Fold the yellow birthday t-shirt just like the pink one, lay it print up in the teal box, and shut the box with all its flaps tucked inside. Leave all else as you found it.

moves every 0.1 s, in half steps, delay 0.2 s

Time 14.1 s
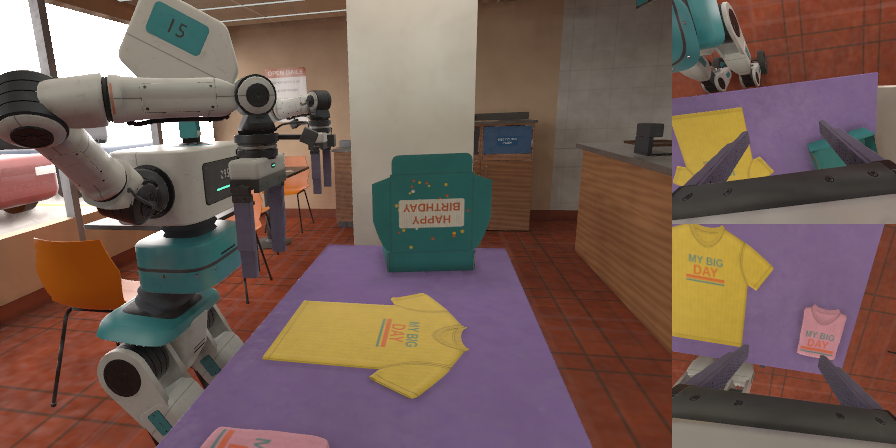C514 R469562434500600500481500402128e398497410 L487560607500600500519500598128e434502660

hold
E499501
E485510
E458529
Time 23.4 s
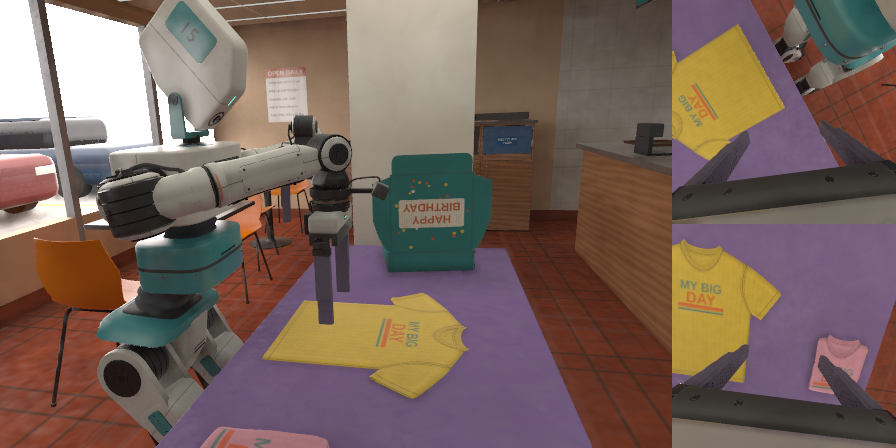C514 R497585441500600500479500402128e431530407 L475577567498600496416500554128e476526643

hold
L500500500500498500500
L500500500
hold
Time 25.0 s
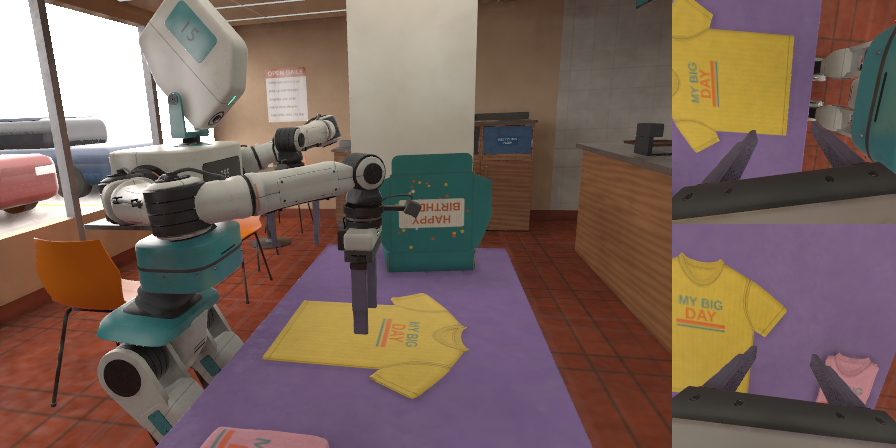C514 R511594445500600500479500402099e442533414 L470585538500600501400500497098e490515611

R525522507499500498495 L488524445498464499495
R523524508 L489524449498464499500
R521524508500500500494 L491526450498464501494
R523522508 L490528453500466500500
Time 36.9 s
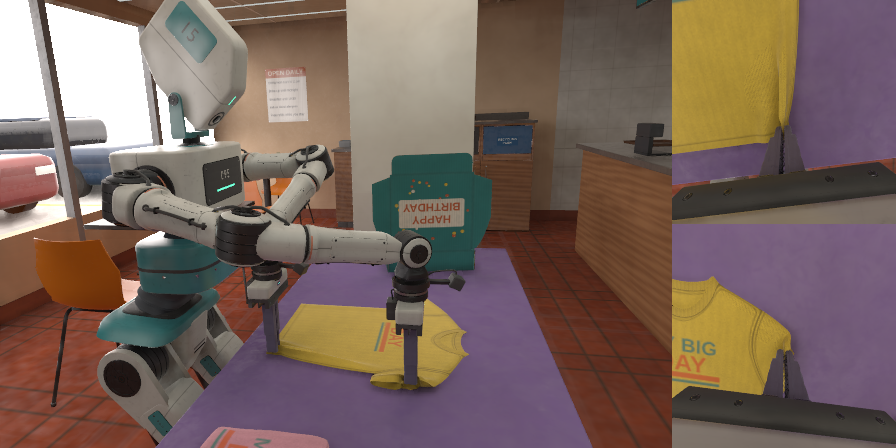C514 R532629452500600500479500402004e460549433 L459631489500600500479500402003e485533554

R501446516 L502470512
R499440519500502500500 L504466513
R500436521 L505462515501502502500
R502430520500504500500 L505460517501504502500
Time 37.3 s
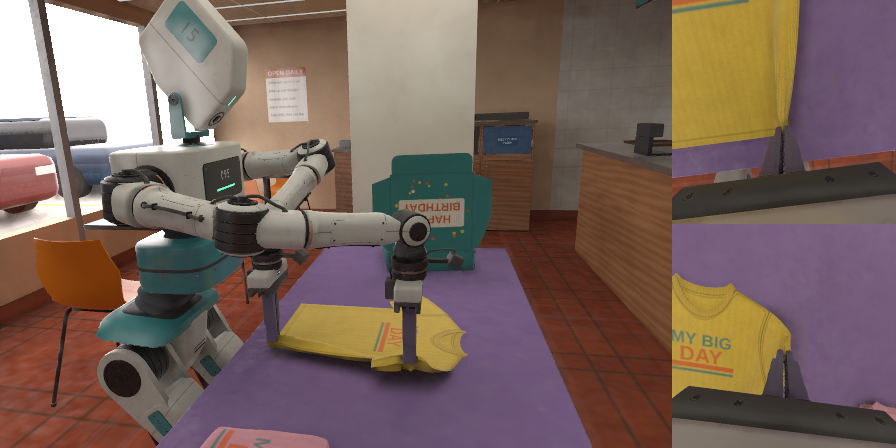C514 R532620455500600500479500402004e460545433 L459625491500600500479500402003e486530556

R503428522500506500500 L505456517500506500500
R500428521501508502500 L506454519502508499500
R501428518501510502500 L506454521502510499500
R503428518500510500500 L508454520500510500500
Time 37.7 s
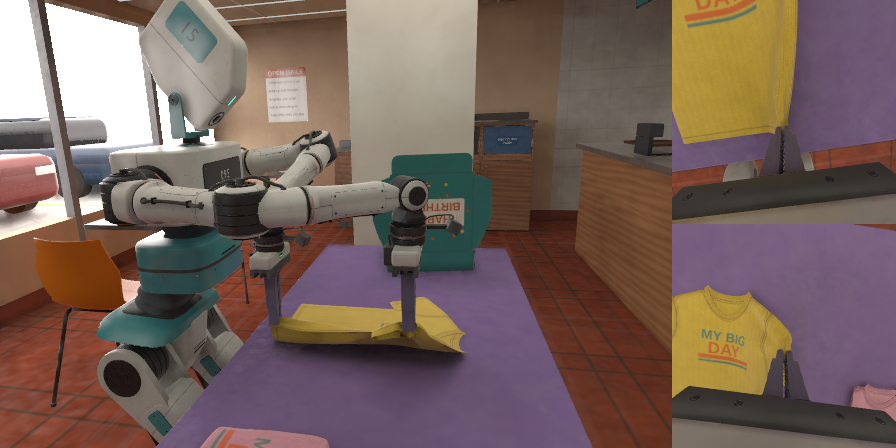C514 R532604460501600500476500403004e461538434 L460616495500600499477499403003e487524561

R502432520500510500500 L511454522500512500500
R501436518498514501500 L509454524501514502500
R503442516498516501500 L509456524500514500500
R502446514500516500500 L509458524500516500500
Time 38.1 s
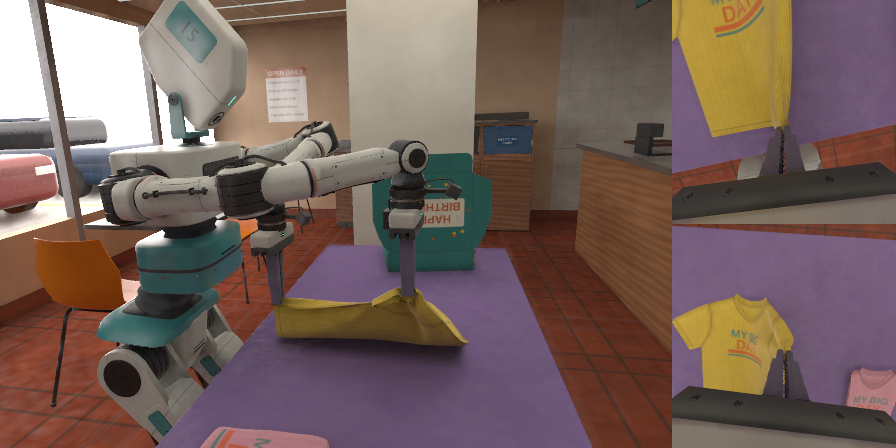C514 R532588464500600500469501405004e462530438 L462606500500600500468500405003e489518567

R499448511500516500500 L512458526502518499500
R498452507500516500500 L513460528502518499500
R497454503499518498500 L511458528500518500500
R494454500499520498500 L511458528499520498500
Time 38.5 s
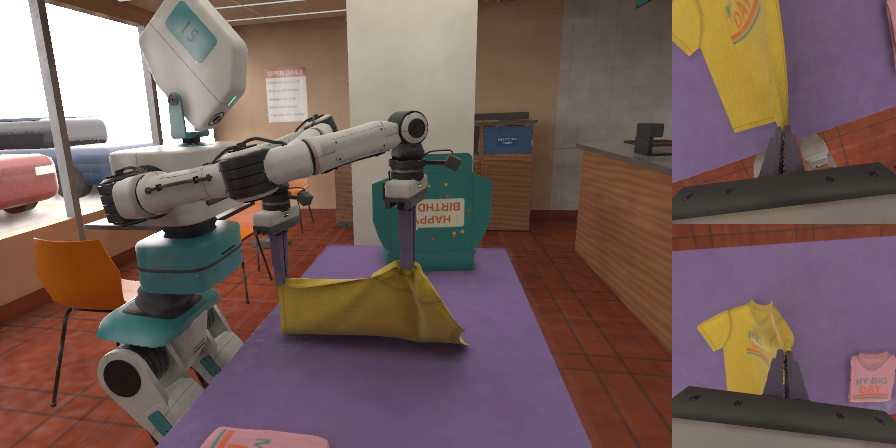C514 R532576467500600500457500410004e463524442 L465596505500600500457500410003e489514575

R488456495501522498500 L511458528501520498500
R485456492501522498500 L513456529501520498500
R479456487499522498500 L513458529501522498500
R475456487499522496500e478472475 L511458530501524498500
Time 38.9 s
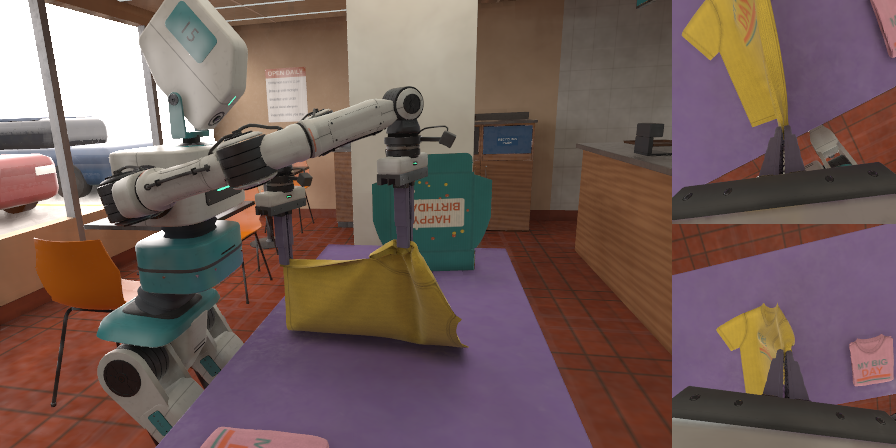C514 R531565467502600500444501417004e462519442 L467586512502600499444500417003e490510583

R471458486501522496500e470464471 L509458531501524496500
R466460485501522498500e467464472 L509458531501522496500
R462460486501524498500e465462473 L509460531501522496500
R459460489501524496500e464466471 L509462531501524496500
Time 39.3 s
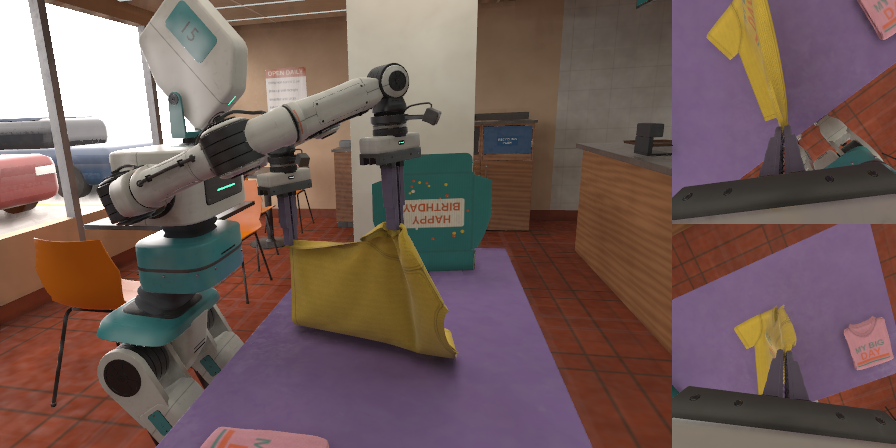C514 R525555464505600499429503430004e455511435 L470575520505600499429503430003e489506593

R456460492501524496500e464474471 L507462531503524495500
R454462493501524496500e461472474 L507462531503524495500
R451464496501524498500e456468478 L507464531503524495500
R449466499501524498500e458474477 L505466530503524495500
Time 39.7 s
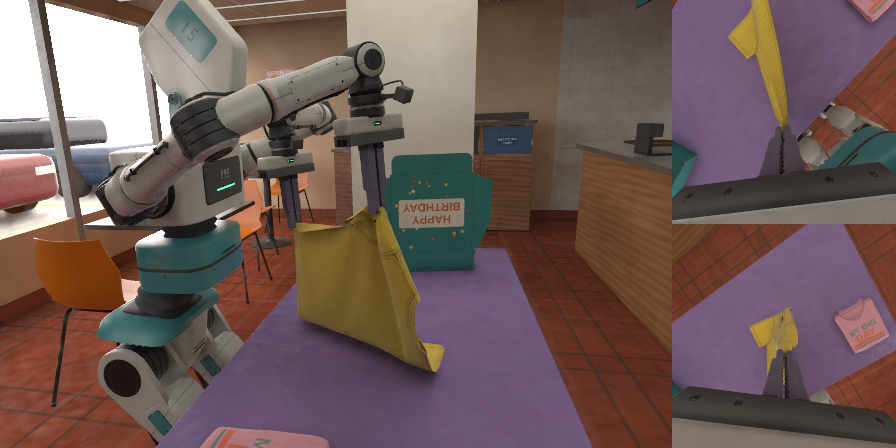C514 R517547462508600498418506442004e449506430 L472568526508600498419505442003e488504599

R449466503503524495500e461480476 L503466530503524495500
R445464504503522495500e456476480 L505466530503524495500
R444464507503522495500e452470487 L505466530503522495500
R444466509503522495500e455474489 L503466530503522495500
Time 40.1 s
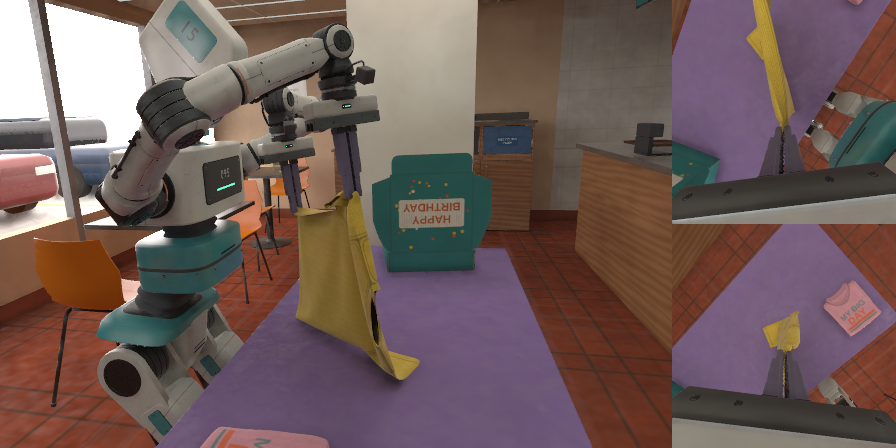C514 R505539462512599498409510459004e439500425 L473560533511599498409509459003e486503606

R445466510503522497500 L500466529503522495500
R443466513503522497500 L500468527503522495500e486486523
R444468517503520495500 L502470527505520494500e479478527
R444470517503520495500 L501470525505520494500e475476526
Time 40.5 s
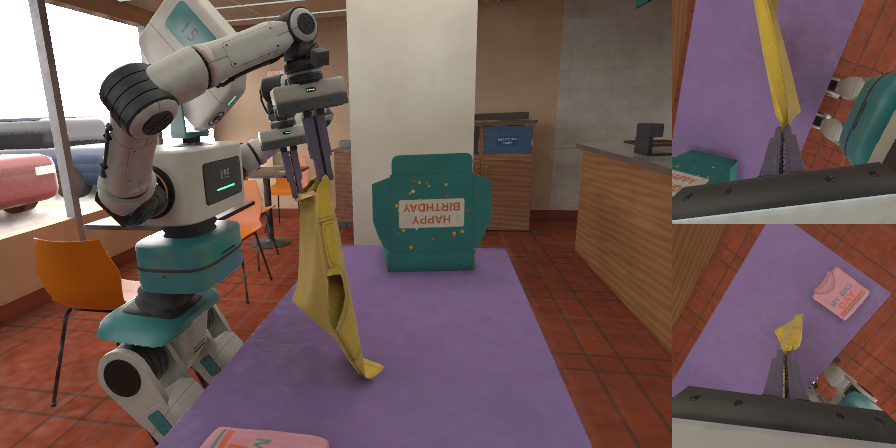C514 R493531464516599497404514475004e429494421 L474552539515599497404514475003e484502612

R447472518503520497500 L499470523503520495500e478482525
R449472519503518497500 L499472523503518495500e478484525
R452474521503518497500 L499476523503518495500e477482526
R454476520503516497500 L500476521503516495500e482488522
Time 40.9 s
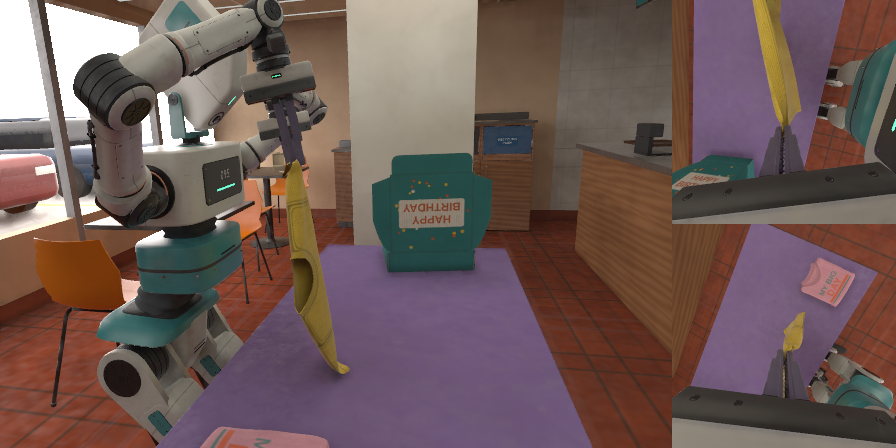C514 R480524467519598497402519491004e421491420 L474545545519598496402518491003e479497618

R456480520501516498500 L499480519505514494500e487492519
R460484518501514498500 L499484519505514496500e484492517
R464484519503512497500 L499484517503514497500e482492518
R468484518503512497500 L500484515501512498500e484492517
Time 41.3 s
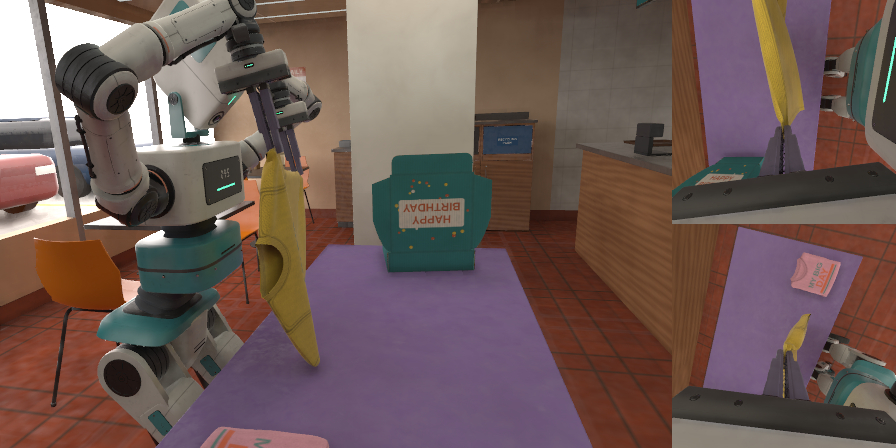C514 R470519472522597496403522504004e416487421 L473540550522597496403522504003e475495623

R472486517501510498500 L500486513501510498500
R476488516501508498500 L499488511503508497500
R481490512501508498500e497498503 L500490508503508497500
R484490509502506499500 L500492506501506498500e486494510
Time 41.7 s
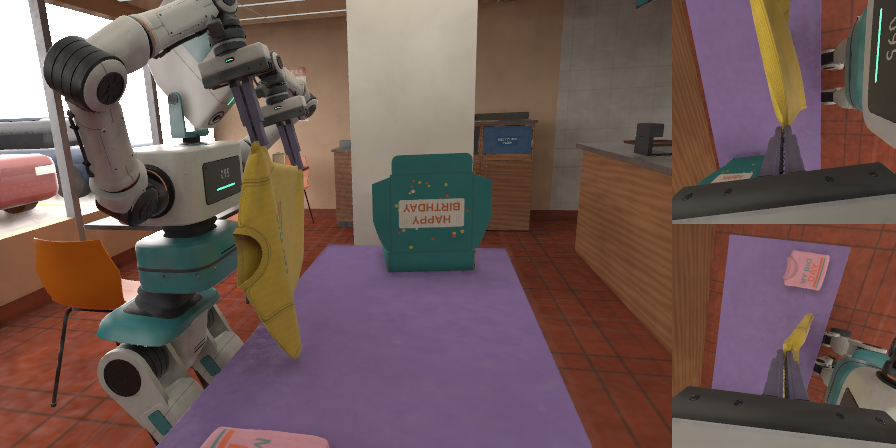C514 R462516476524597495404525513004e412484422 L473536553524597495404524513003e472493627

R489492505 L499492504e481488512
R493494504502502499500 L499494502499502498500e486490508
Le493494504
hold
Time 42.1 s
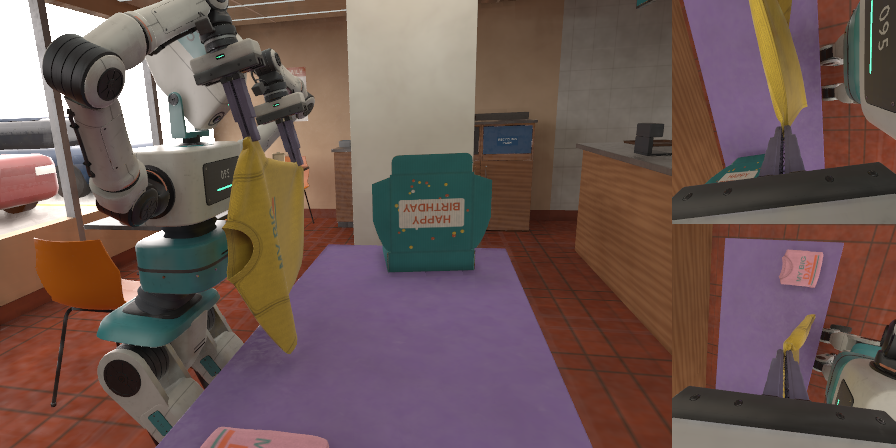C514 R459513478525597495405525518004e411484423 L473534555525597495405526518003e469492628

hold
L500498500
hold
R500498500
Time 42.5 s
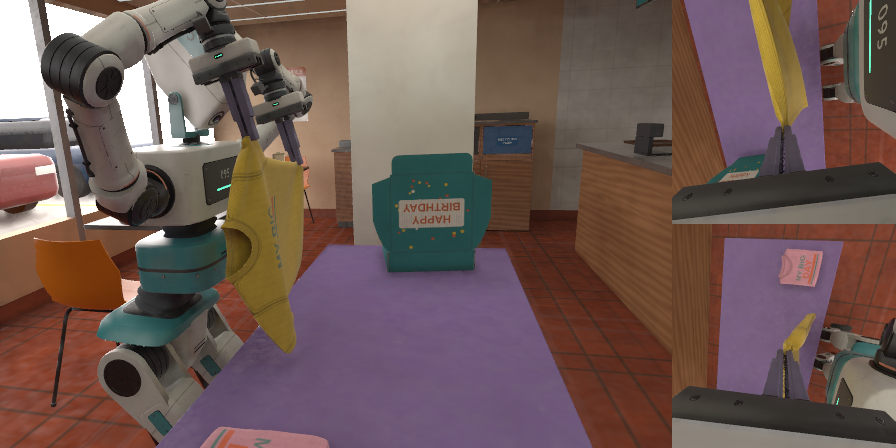C514 R458513478525597495405526518004e411484423 L473534555526597495405526518003e468491629

hold
hold
hold
hold
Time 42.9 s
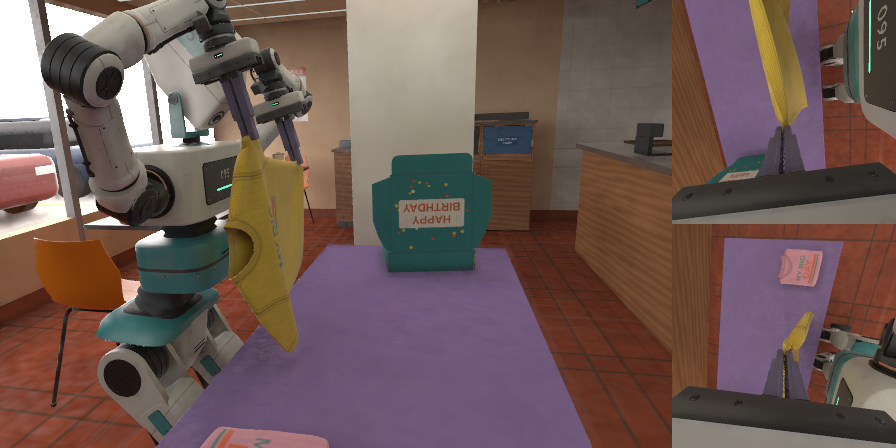C514 R458513478525597496405526519004e411483423 L473534555526596495405526518003e468491629

hold
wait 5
R499488498499500496500 L500490500499500498500
R499474498497500490500 L500480500498500494500
R498464499497500489500 L498472501500502492500
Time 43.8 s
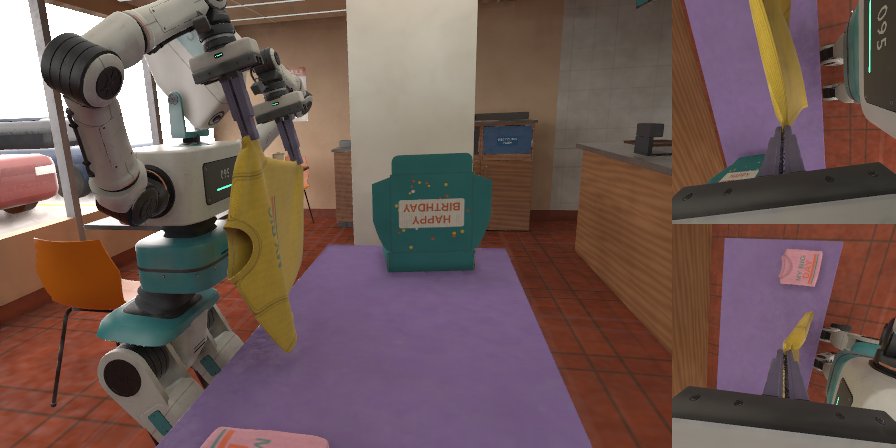C514 R458513478525597496405526518004e411483423 L473534555526596495405526518003e468491629

R498462499497500489500 L501470502500502492500
R501464498499500490500 L502474499498500492500e484486501
R501470498499500490500 L500478500498500494500e480484502
R499482498 L498486501501500496500e486490502
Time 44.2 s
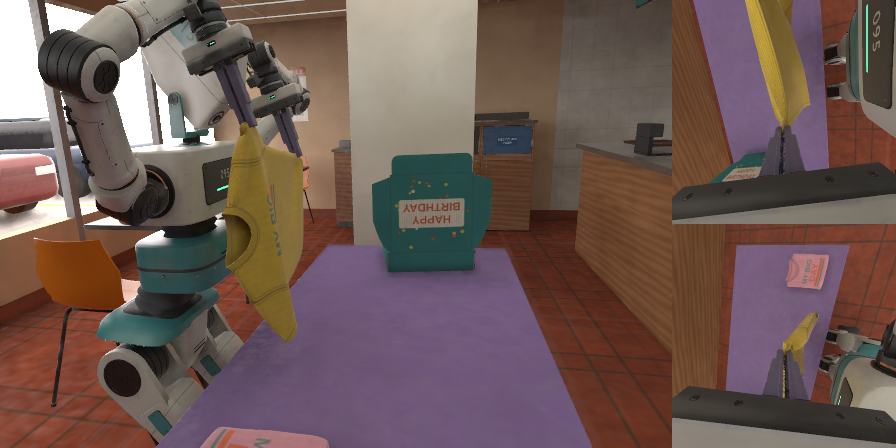C514 R458506478533594494407533518004e409482424 L473528555531595494407531519003e466489628

hold
hold
hold
hold
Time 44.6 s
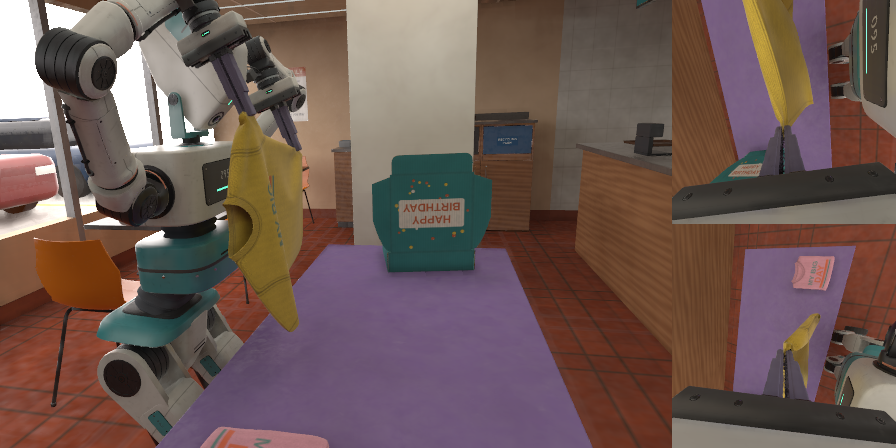C514 R458502478537593493409538518004e408481425 L473525555534594494408534518003e463487629

hold
hold
hold
hold
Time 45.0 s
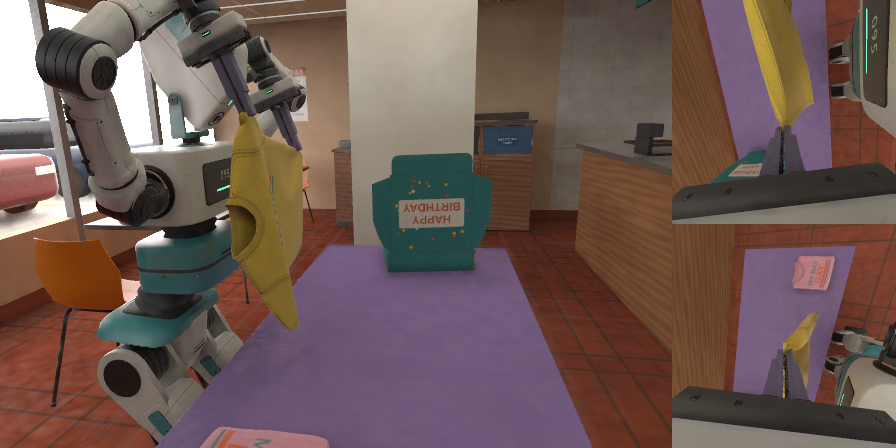C514 R458502478537593493409537518004e408481425 L473525555534594494408534518003e463487629

hold
hold
hold
hold
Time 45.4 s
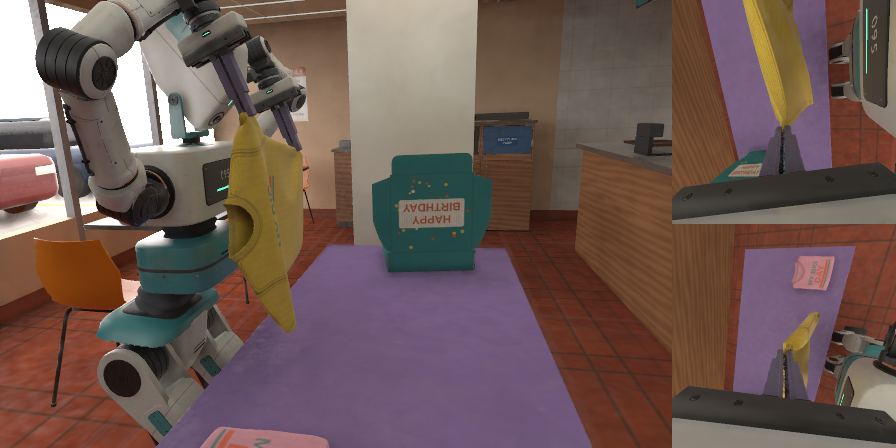C514 R458502478537593493409537518004e408481425 L473525555534594494408534518003e463487629

hold
hold
hold
hold
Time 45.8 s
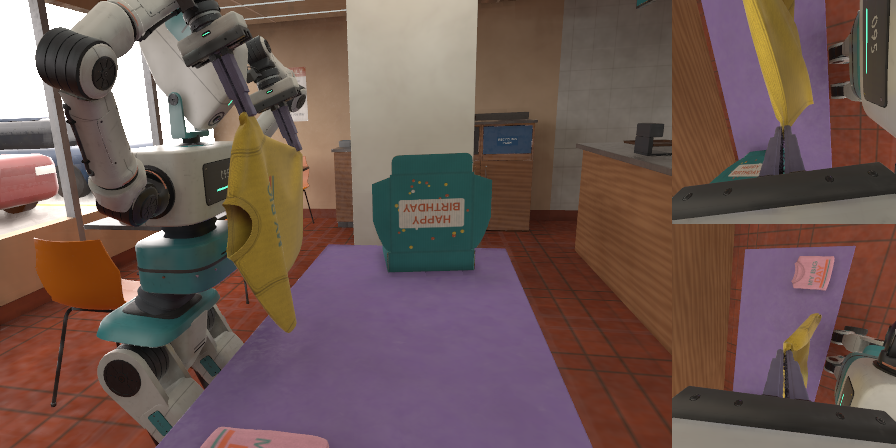C514 R458502478537593493409537518004e408481425 L473525555534594494408534518003e463487629

hold
hold
hold
hold
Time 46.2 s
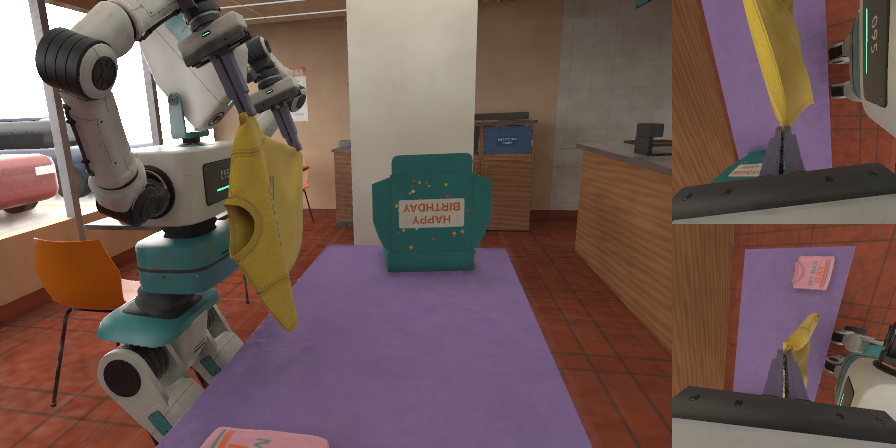C514 R458502478537593493409537518004e408481425 L473525555534594494408534518003e463487629

hold
hold
hold
hold
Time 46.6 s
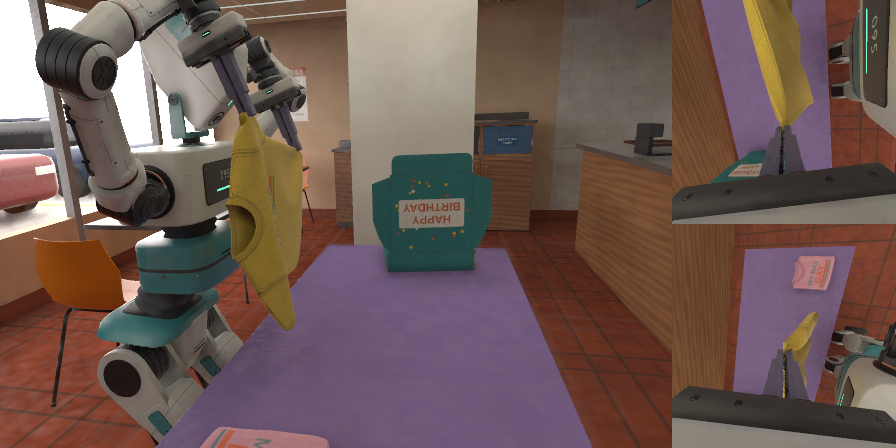C514 R458502478537593493409537518004e408481425 L473525555534594494408534518003e463487629

hold
hold
hold
hold
